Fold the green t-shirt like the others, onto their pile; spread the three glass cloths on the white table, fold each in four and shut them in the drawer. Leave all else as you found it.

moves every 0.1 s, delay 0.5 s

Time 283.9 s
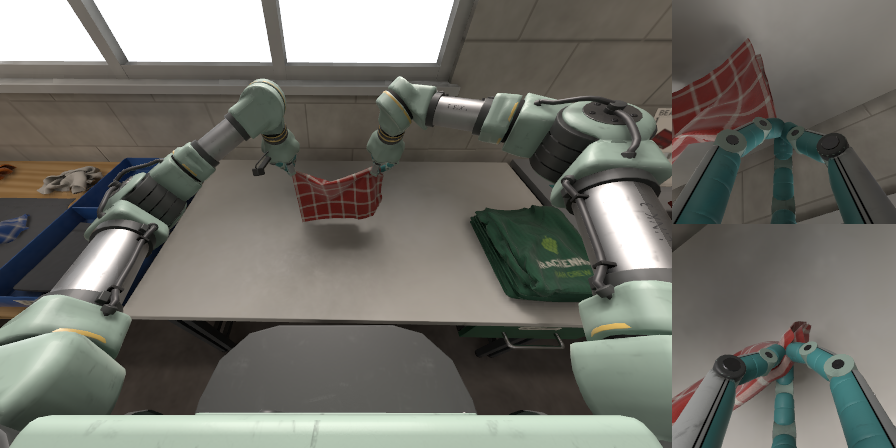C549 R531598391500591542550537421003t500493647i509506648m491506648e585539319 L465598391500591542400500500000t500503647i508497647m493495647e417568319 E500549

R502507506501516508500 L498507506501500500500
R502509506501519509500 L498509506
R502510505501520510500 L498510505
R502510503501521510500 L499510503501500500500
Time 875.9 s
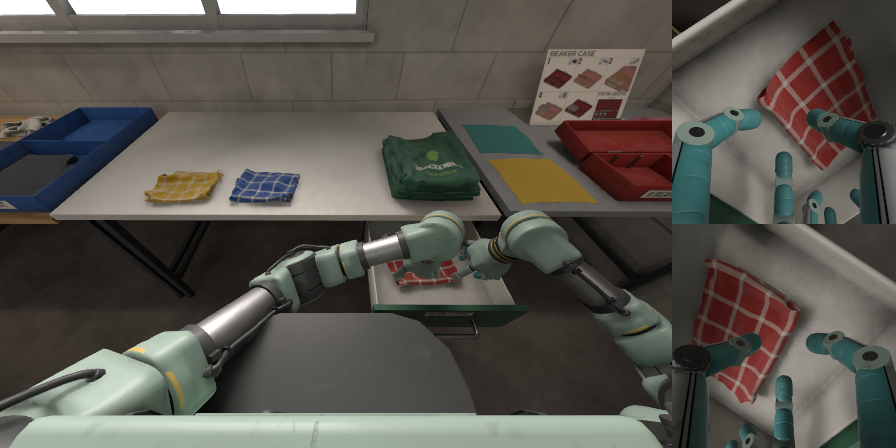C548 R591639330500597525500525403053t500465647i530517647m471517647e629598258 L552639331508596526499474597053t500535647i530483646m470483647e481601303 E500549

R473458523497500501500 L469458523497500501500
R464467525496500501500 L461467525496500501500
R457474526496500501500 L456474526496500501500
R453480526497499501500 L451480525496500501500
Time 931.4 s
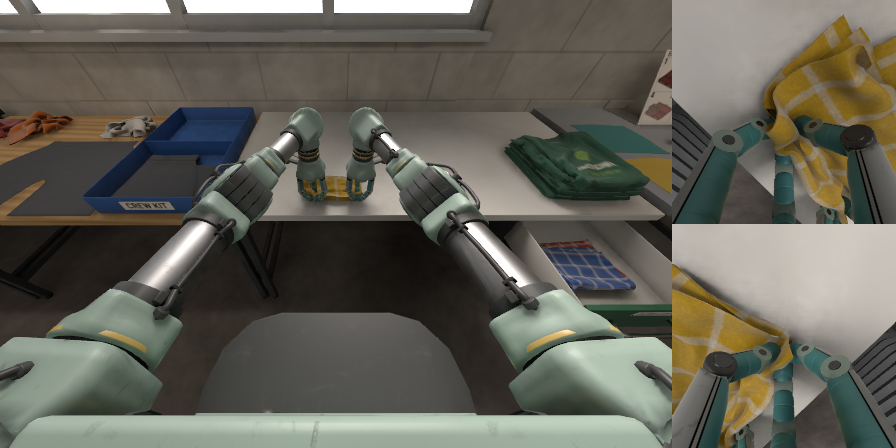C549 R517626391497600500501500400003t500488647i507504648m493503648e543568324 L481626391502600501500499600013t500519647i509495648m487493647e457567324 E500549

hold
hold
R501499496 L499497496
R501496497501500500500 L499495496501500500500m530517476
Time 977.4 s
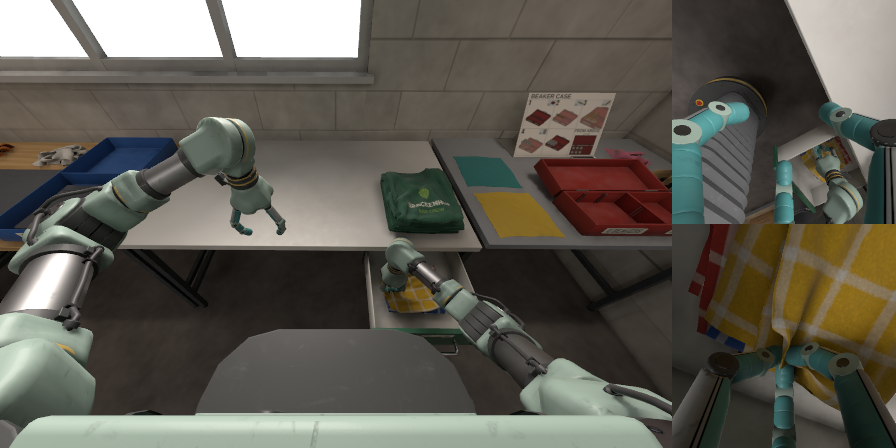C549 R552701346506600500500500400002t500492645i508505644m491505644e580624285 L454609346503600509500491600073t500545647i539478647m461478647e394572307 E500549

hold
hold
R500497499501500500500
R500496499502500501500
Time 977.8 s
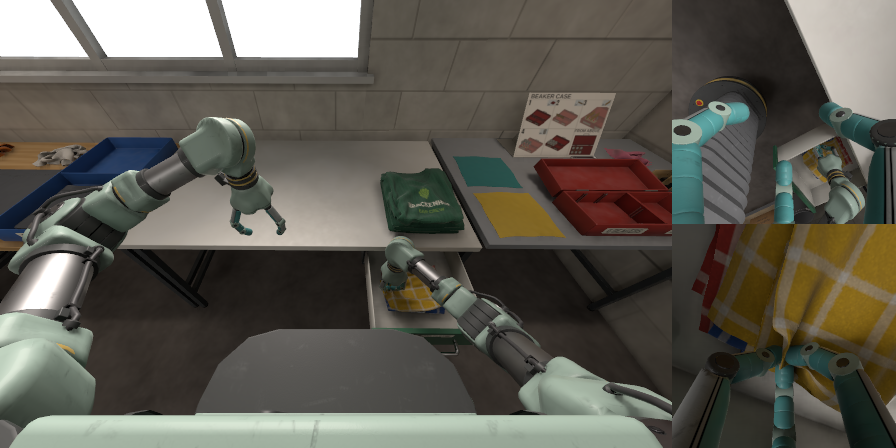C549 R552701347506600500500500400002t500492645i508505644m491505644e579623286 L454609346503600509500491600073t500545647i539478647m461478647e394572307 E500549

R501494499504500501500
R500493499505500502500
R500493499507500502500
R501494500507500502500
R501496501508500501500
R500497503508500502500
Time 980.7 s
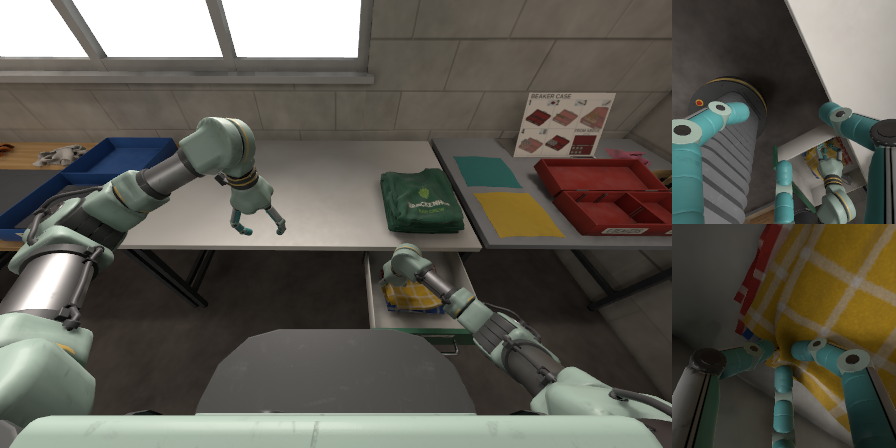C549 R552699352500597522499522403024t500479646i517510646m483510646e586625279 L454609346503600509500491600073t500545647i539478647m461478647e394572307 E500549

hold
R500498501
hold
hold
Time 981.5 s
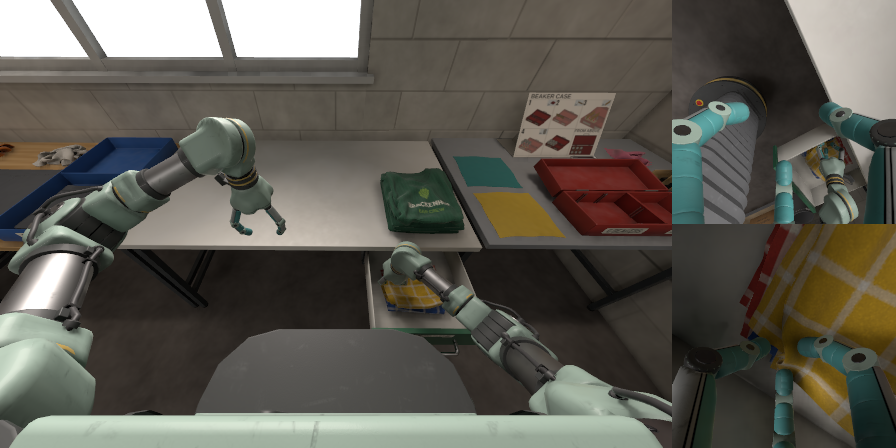C549 R552698354500597522499522403030t500477646i520512647m480512647e586625280 L454609346503600509500491600073t500545647i539478647m461478647e394572307 E500549

R504466491t500479500i518511500m481511500
R507462488i513508500
R510461485
R513463482
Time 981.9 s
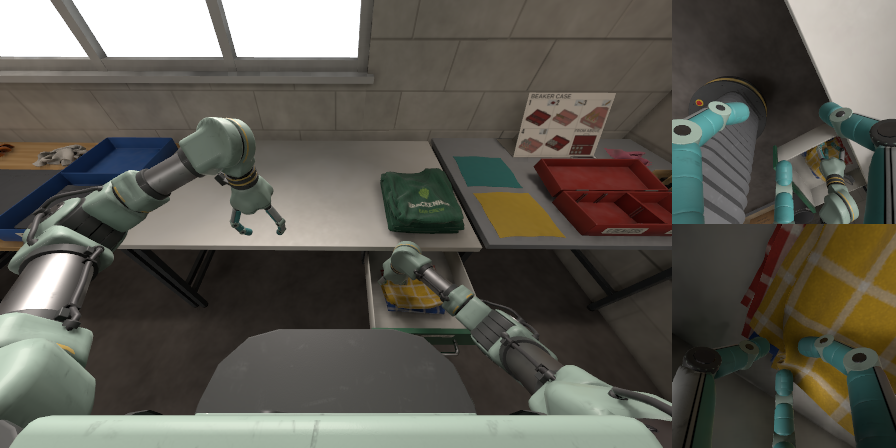C549 R552697354500597522499522403034t500475646i522513647m479513647e585625280 L454609346503600509500491600073t500545647i539478647m461478647e394572307 E500549

R515464479
R516466477
R518468475
R519472473e526490484
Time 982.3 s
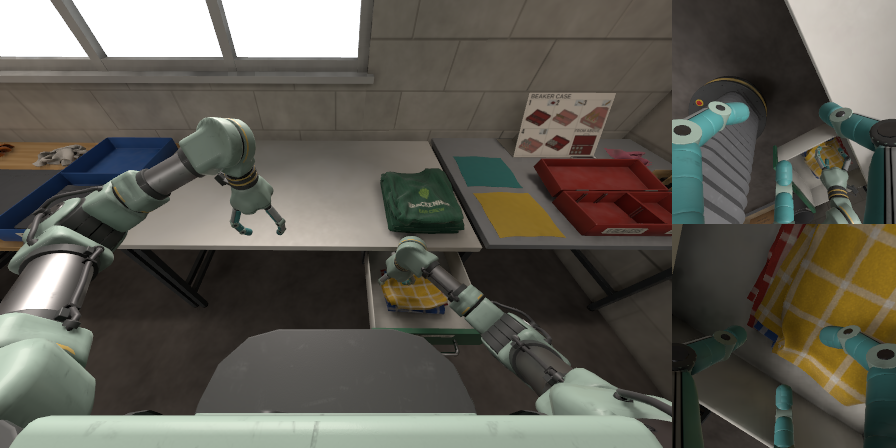C549 R553687351500597523499523403078t500452647i540523647m460523647e590624278 L454609346503600509500491600073t500545647i539478647m461478647e394572307 E500549

R521475471500500500500e527490482
R522478469
R523480469 L500499499
R523482468
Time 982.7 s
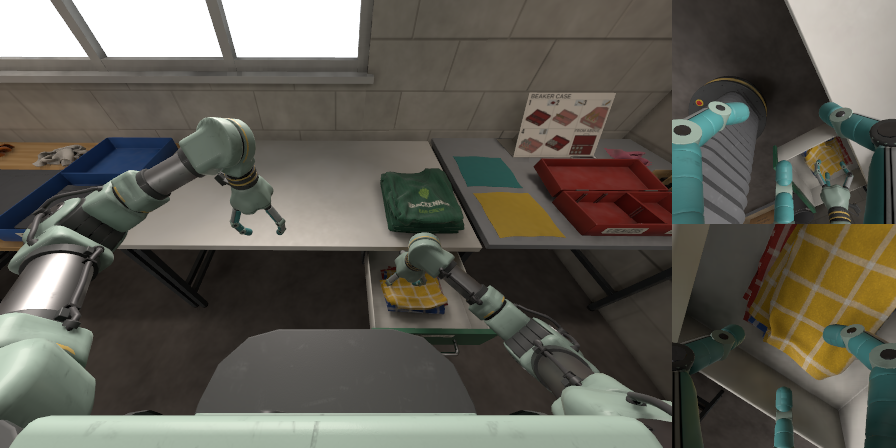C549 R558676344500597523499523403081t500451647i542524647m458524647e599621275 L454609346503600509500491600073t500545647i539478647m461478647e394572307 E500549

R523483468501500500500
R523484467
R523485467
R520488472
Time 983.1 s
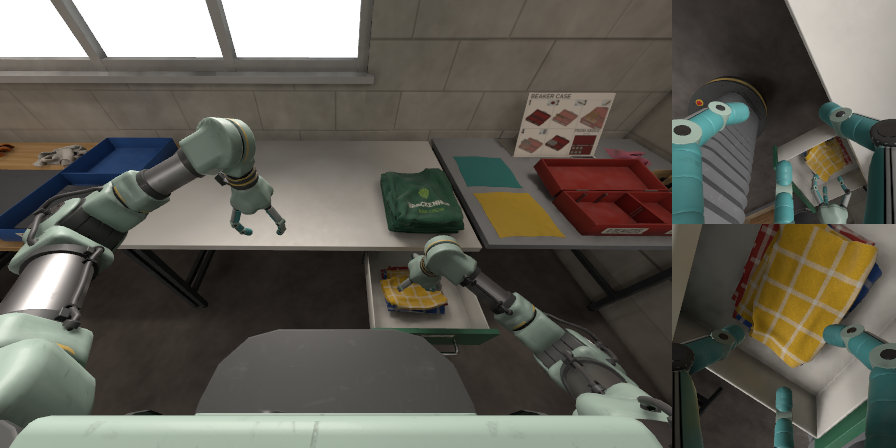C549 R564668335500597523499523403081t500451647i542524647m458524647e608617269 L454609346503600509500491600073t500545647i539478647m461478647e394572307 E500549

R516491477e517486482
R510494486
hold
hold
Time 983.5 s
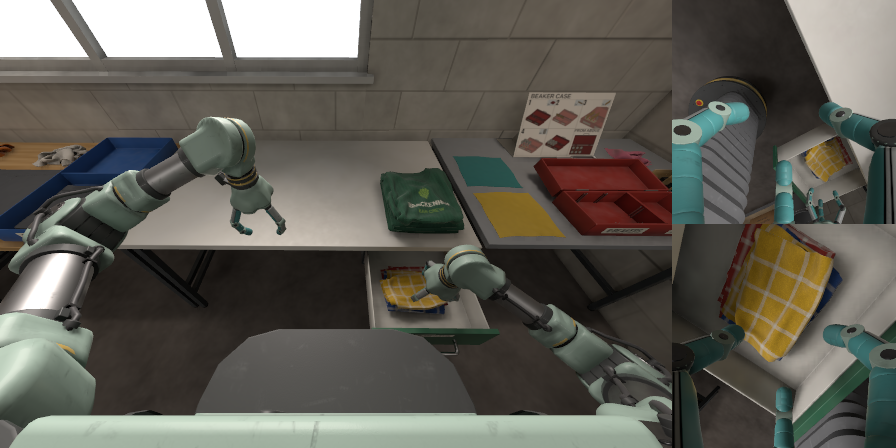C548 R572663325500597524499524403081t500451647i542524647m458524647e618612261 L454609346503600509500491600073t500545647i539478647m461478647e394572307 E500549

hold
R499498493t500504500i496498500m504498500
R498498486501500500500t500512500i490494500m510494500
R498499475502499500500t500512500i490494500m510494500
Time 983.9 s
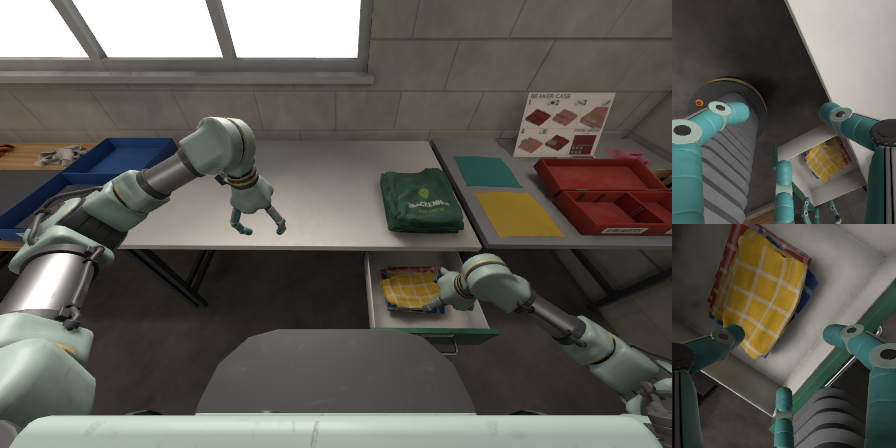C548 R577661319500597524499524403081t500451647i542524647m458524647e625606254 L454609347503600509500491600073t500545647i539478647m461478647e394572308 E500549

R497500468503499500500t500512500i489494500m510494500
R497501463504500500500t500511500i490494500m510494500
R497501461504500500500t500505499i493496498m507496498
R497502461504500500500t500502500i497498500m502499500e507494470
R498503461504500500500t500504499i495497499m504497499e506493468
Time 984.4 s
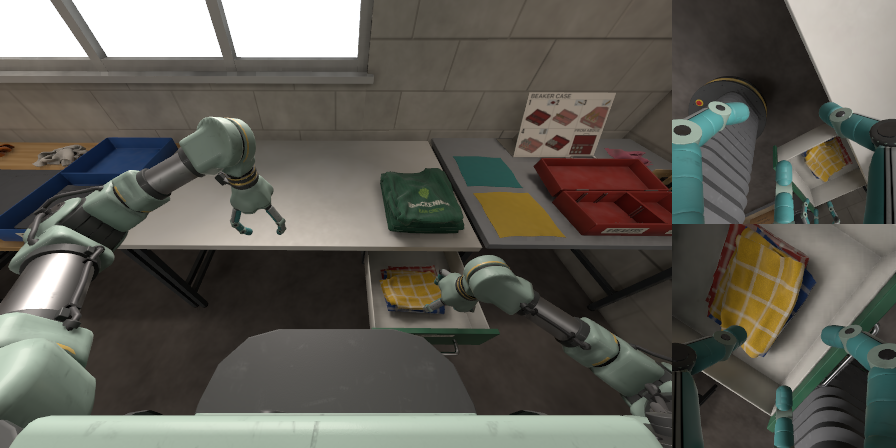C549 R577660316500597524499524403068t500459647i536521647m464521647e627605251 L454609346503600509500491600073t500545647i539478647m461478647e394572307 E500549

R498505461506500500500t500512497i487492496m513493496
R499508461509500500500t500501500i498499500m502499500
R499512462511500500500t500507498i491495496m509495497
R499516464511500500500t500495502i506504502m494503502
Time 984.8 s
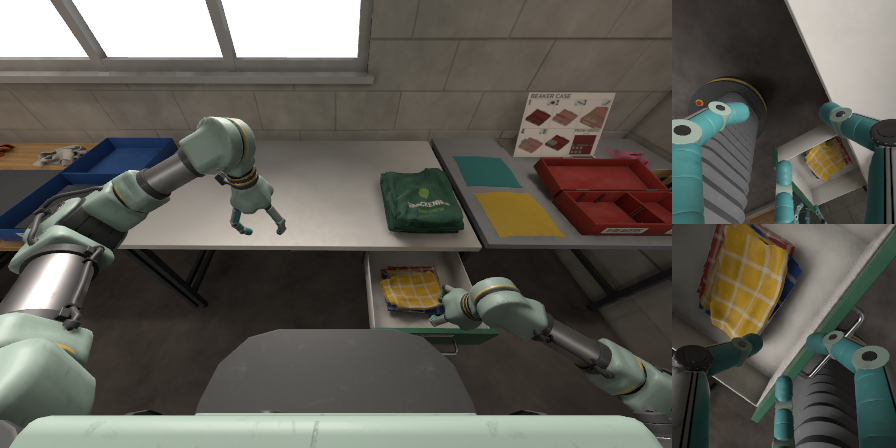C548 R576661307500596528500528404045t500470646i527515647m473516646e629603244 L454609347503600509500491600073t500545647i539478647m461478647e394572308 E500549

R499520468512500500500
R499525473513500500500i507504503
R499530480512500500500
R499533487511500499500
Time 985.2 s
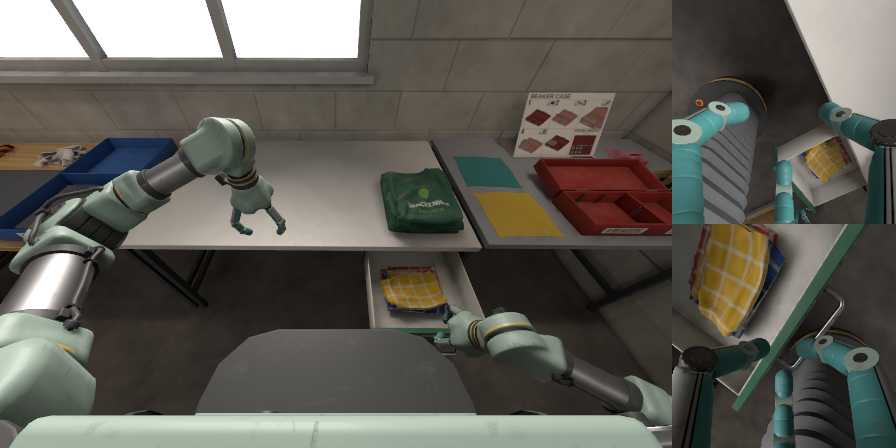C548 R576663295500594534500534406028t500477645i518510644m481511644e632600233 L454609347503600509500491600073t500545647i539478647m461478647e394572308 E500549

R500535492509500499500m500500501
R500535495508499500500
R500531496506499500500
R499524497505499500500
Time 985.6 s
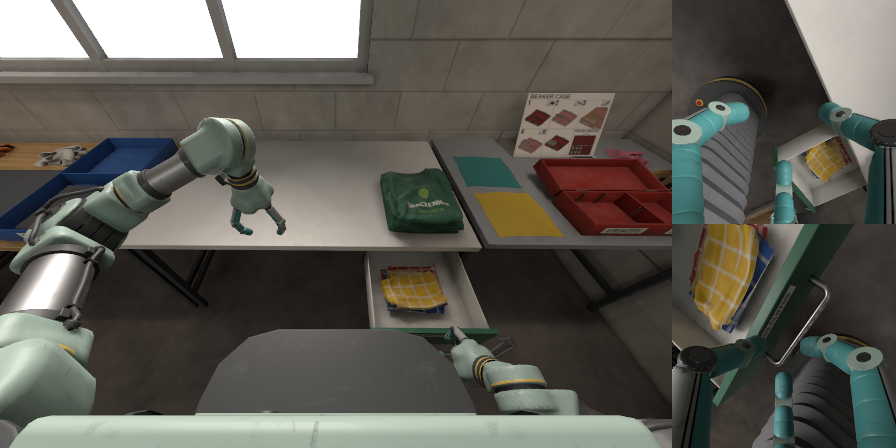C548 R576669285500589546499546411038t500473646i523514646m477513646e632598220 L454609347503600509500491600073t500545647i539478647m461478647e394572308 E500549

R499515498
hold
R500502499
hold
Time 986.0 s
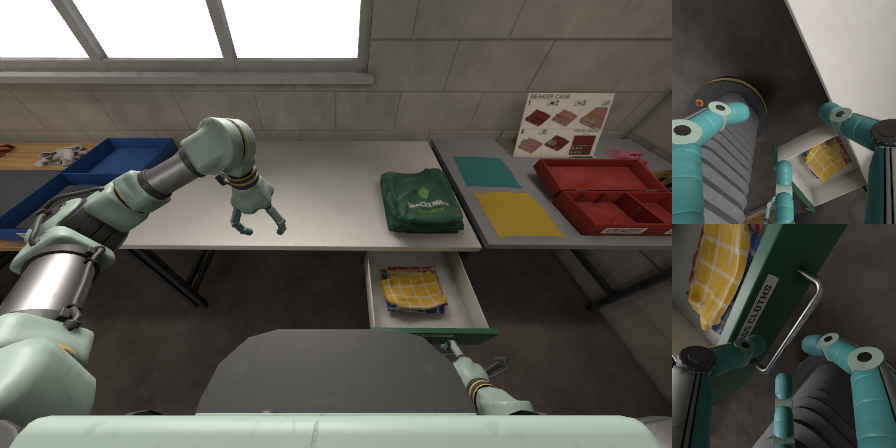C548 R576681282501583555499555417040t500472647i524514647m476514647e627602212 L454610347503600509500491600073t500545647i539478647m461478647e394572308 E500549

hold
R500500500
R500502502
R500505503
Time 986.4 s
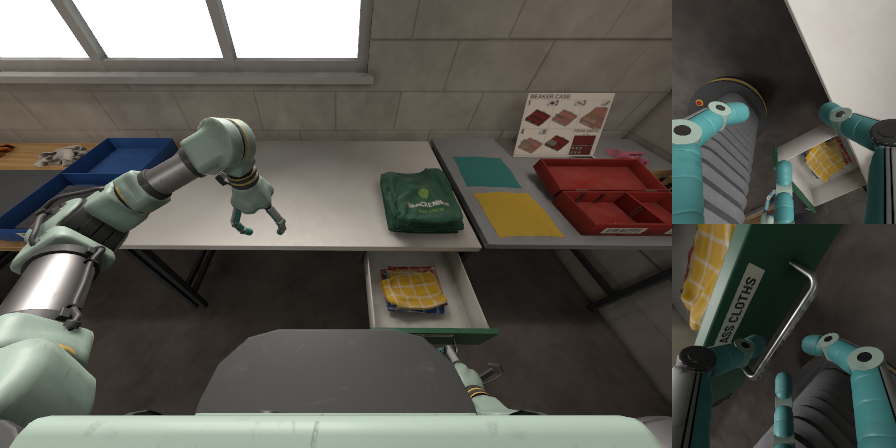C548 R576687281500581559500559419040t500472647i524514647m476514647e624605209 L454610347503600509500491600073t500545647i539478647m461478647e394572308 E500549

R500508505
R500509506
R499510506
R499510506
R499510506
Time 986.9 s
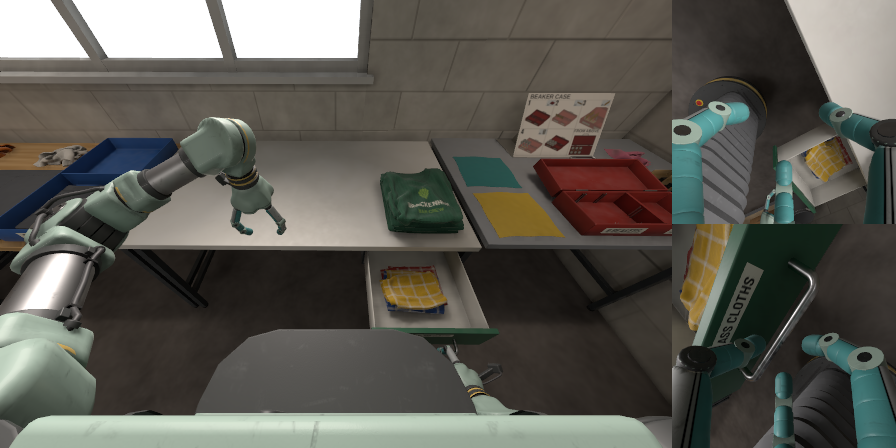C548 R576688282500581559500559419040t500472647i524514647m476514647e624605209 L454610347503600509500491600073t500545647i539478647m461478647e394572308 E500549

R500510506
R500510506
R500510506
R500509506
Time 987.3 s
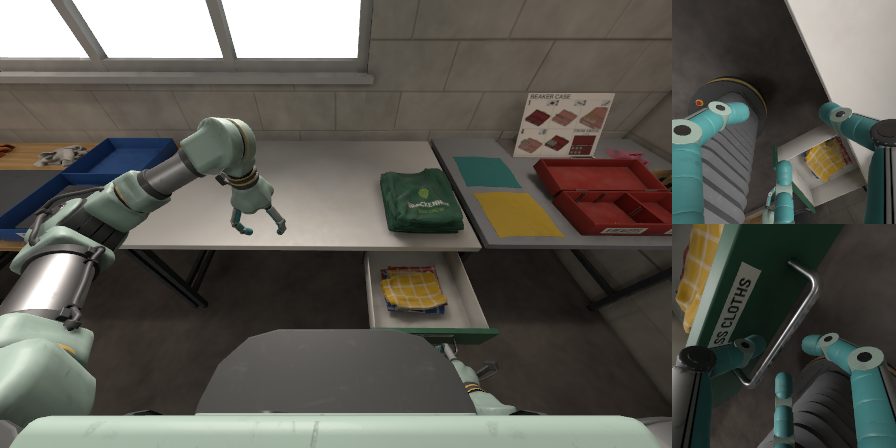C548 R576691284500581559500559419040t500472647i524514647m476514647e623607211 L454610347503600509500491600073t500545647i539478647m461478647e394572308 E500549

R500508505
R500506504
hold
hold
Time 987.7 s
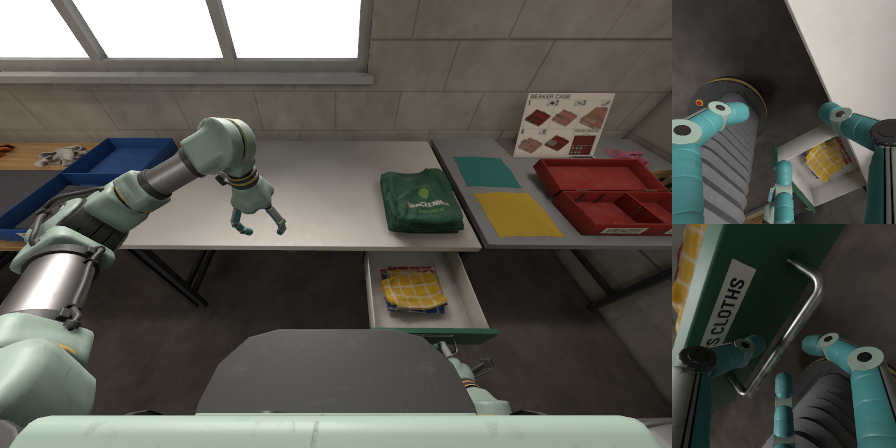C548 R576694286500581559500559419040t500472647i524514647m476514647e621610212 L454610347503600509500491600073t500545647i539478647m461478647e394572308 E500549

R499500500
hold
hold
hold
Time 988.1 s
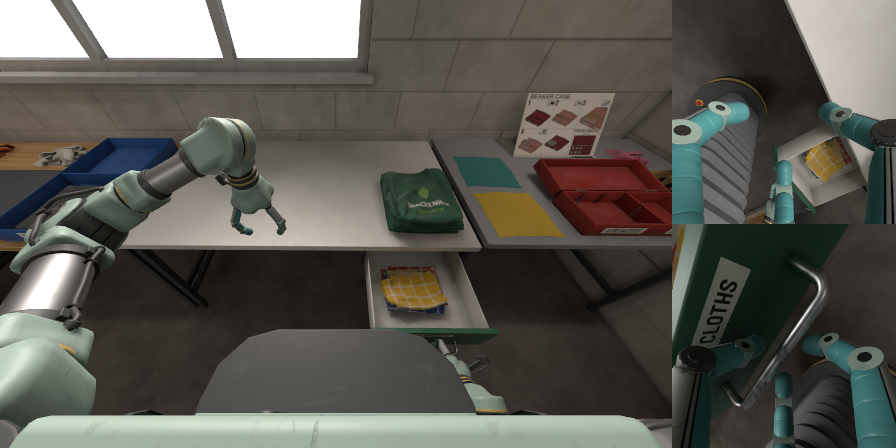C548 R576697288500581559500559419040t500472647i524514647m476514647e620612214 L454610347503600509500491600073t500545647i539478647m461478647e394572308 E500549

Rt500505500i496497500m505497500
hold
Rt500505500i495497500m505497500
Rt500505500i495497500m505497500
Rt500505500i495497500m505497500
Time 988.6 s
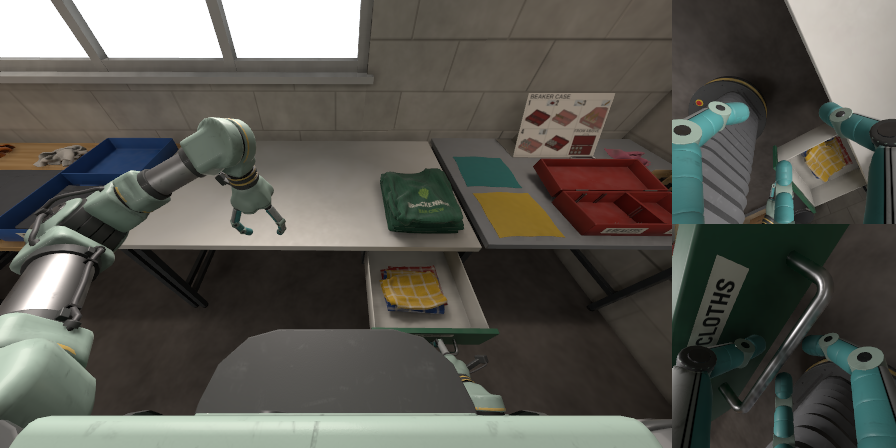C548 R576698288500581559500559419040t500472647i524514647m476514647e620612214 L454609347503600509500491600073t500545647i539478647m461478647e394572308 E500549

Rt500505500i495497500m505497500
Rt500505500i495497500m505497500
Rt500505500i495497500m505497500
Rt500501500i495497500m505497500
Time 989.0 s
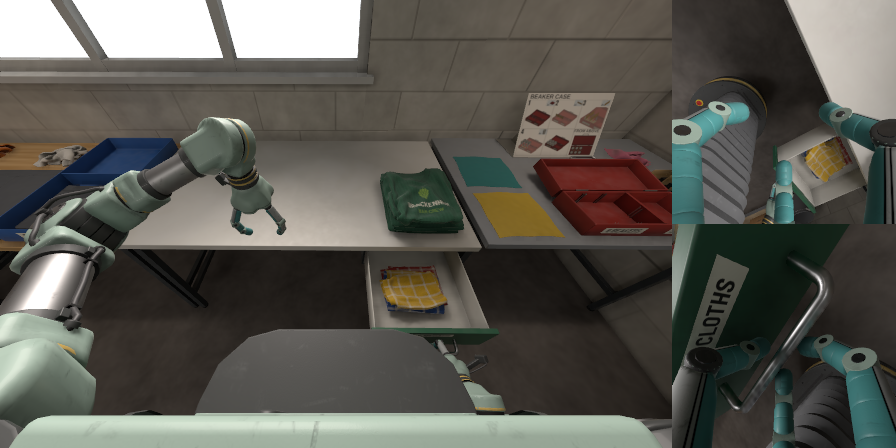C548 R576698288500581559500559419029t500477647i520511647m481511647e619612214 L454610347503600509500491600073t500545647i539478647m461478647e394572308 E500549

Rt500499499i495497499m506497499
Rt500499499i495497499m506497499
Ri495497500m506497500
R500498499i495497500m505497500
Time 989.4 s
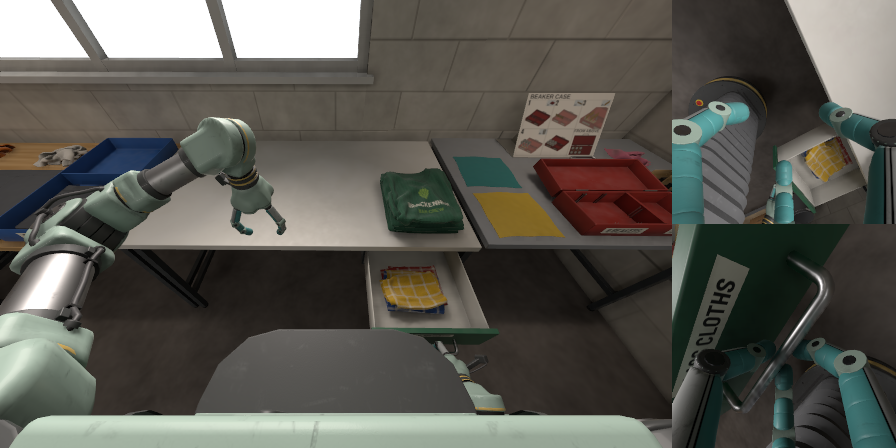C548 R576698288500581559500559419017t500483647i514508647m486508647e619612214 L454610347503600509500491600073t500545647i539478647m461478647e394572308 E500549

Ri495497499
Rt500507497i491495494m509494493
Rt500514493i483490487m518489486
Rt500520490i476486481m524486480
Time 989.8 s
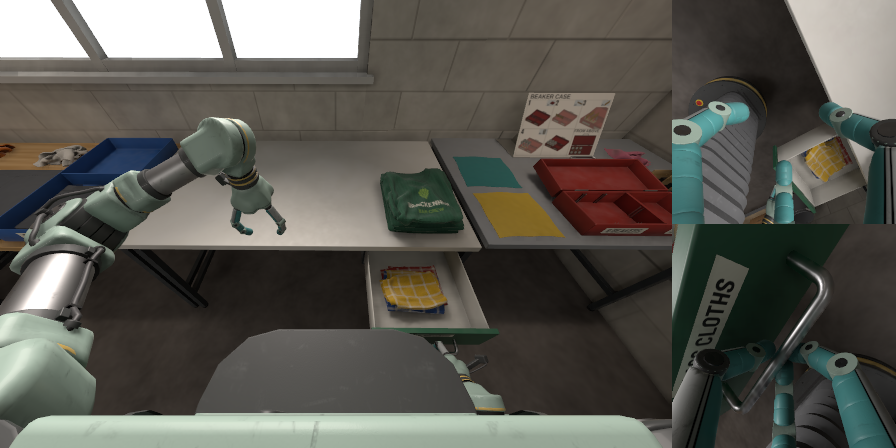C548 R576698288500581559500559419008t500482647i509505647m493505647e619612214 L454610347503600509500491600073t500545647i539478647m461478647e394572308 E500549

Ri477487482
hold
hold
hold
hold
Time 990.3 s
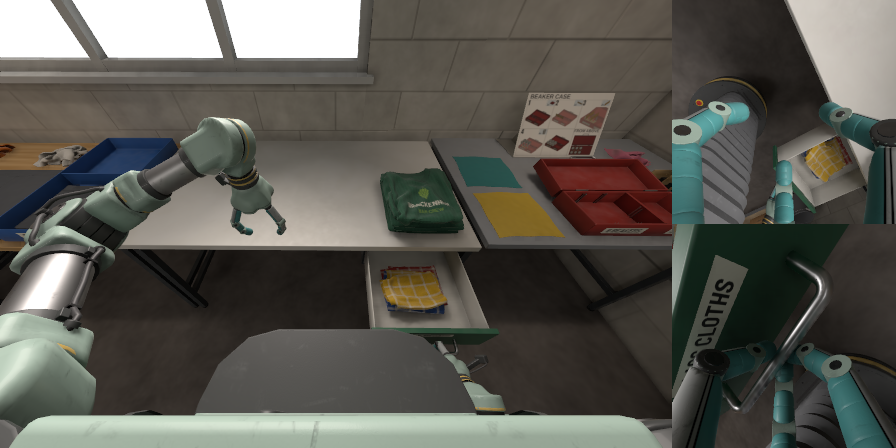C548 R576698288500581558500558419004t500484646i506503647m495503647e619612214 L454610347503600509500491600073t500545647i539478647m461478647e394572308 E500549

hold
hold
hold
hold
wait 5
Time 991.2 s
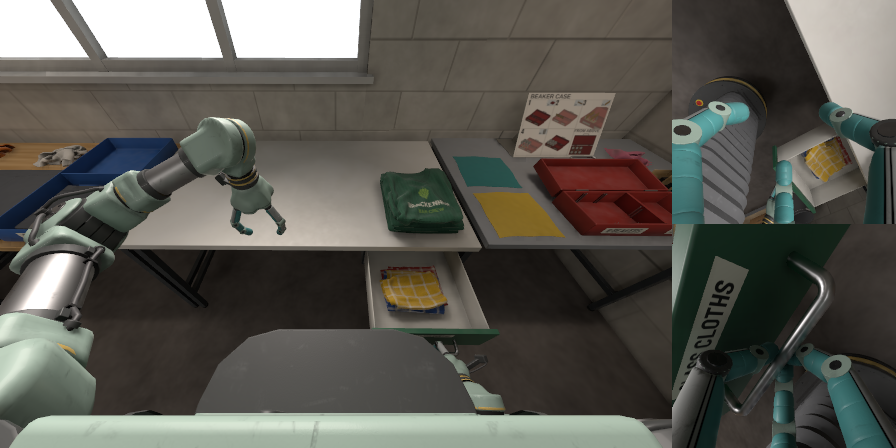C548 R576699288500581558500558419001t500486645i506503646m495503646e619613214 L454610347503600509500491600073t500545647i539478647m461478647e394572308 E500549

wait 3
R500497502
R500496506
R500496512
R500495518m524486481
R500495522i477486482
R500495524
R500495524
R500495525
R499495525
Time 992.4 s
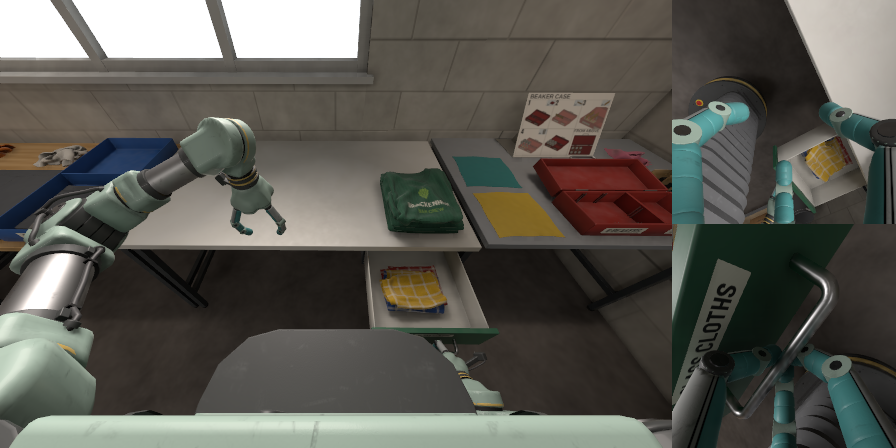C548 R576699290500581558500558419000t500489644i505504646m495504646e619613215 L454609347503600509500491600073t500545647i539478647m461478647e394572308 E500549

R499495524
R499495524e496506516
R499495524
R500495524
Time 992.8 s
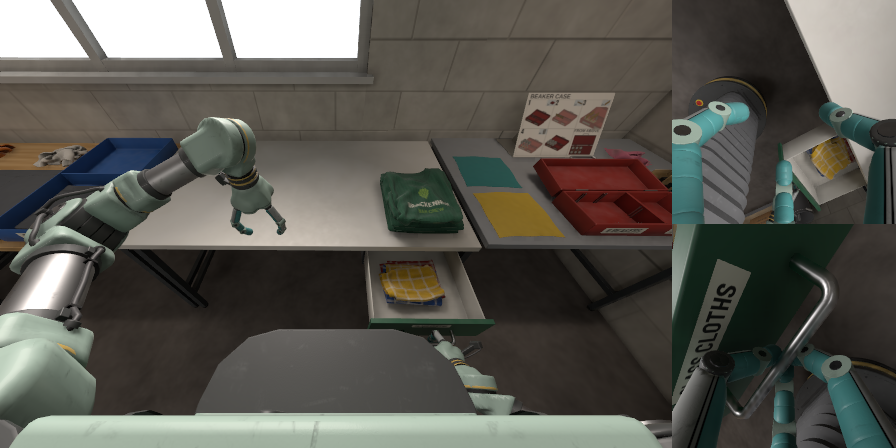C548 R576699297500581558500558419000t500489644i505504646m495503646e619615220 L454610347503600509500491600073t500545647i539478647m461478647e394572308 E500549

R500495524
R499494524
R499495524
R499495524
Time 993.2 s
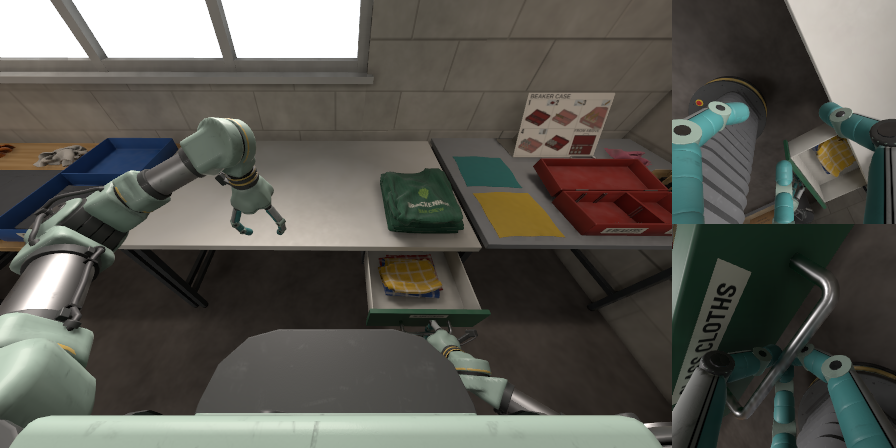C548 R576699305500581558500558419000t500489644i505504646m495503646e618616225 L454609347503600509500491600073t500545647i539478647m461478647e394572308 E500549

R499495524
R499495524
R499495524
R499494524
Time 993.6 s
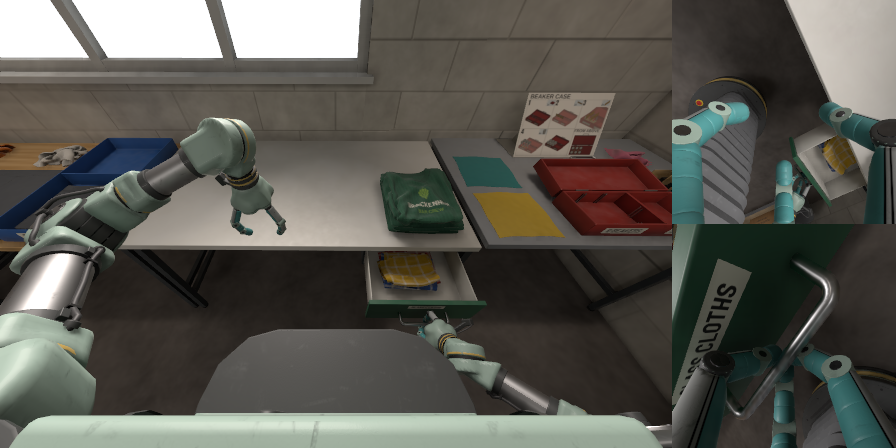C548 R576699312500581558500558419000t500490644i505504646m495503646e617618230 L454610347503600509500491600073t500545647i539478647m461478647e394572308 E500549

R499494523
R499494523
R499495524
R499495524
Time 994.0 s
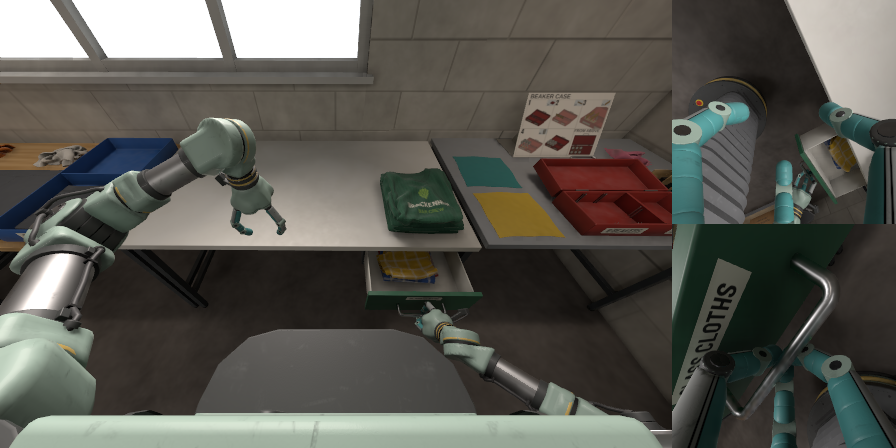C548 R576699320500581558500558419000t500490644i505504646m495503646e616619236 L454610347503600509500491600073t500545647i539478647m461478647e394572308 E500549

R499495524
R499494523
R499494523
R499495523
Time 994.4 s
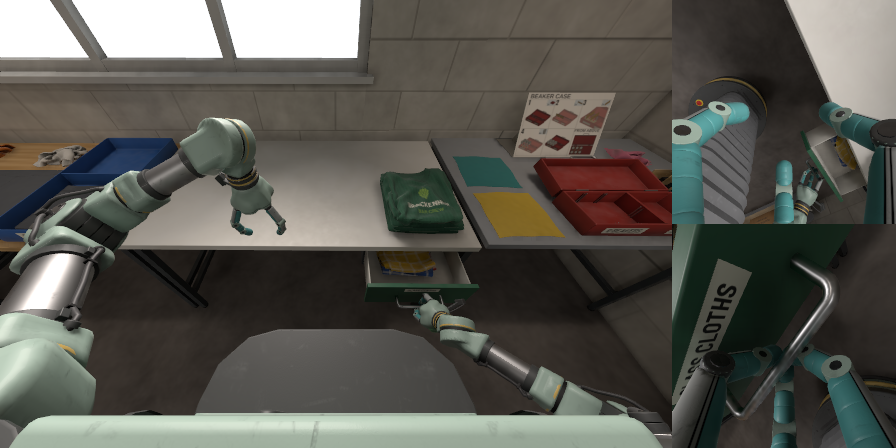C549 R576699327500581558500558419000t500490644i505504646m495503646e615620241 L454610347503600509500491600073t500545647i539478647m461478647e394572307 E500549

R499495524e492503518
R499494524
R499494523
R499494523
